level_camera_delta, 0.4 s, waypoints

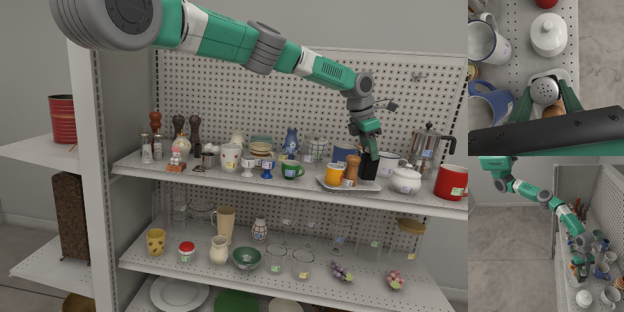R 448 243 866, 39 92 0, 1 0 -100, 44. Base. Camera 358, 2 31 95, 100 -6 0

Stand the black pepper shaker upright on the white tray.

R497523500500500500490 B500500500
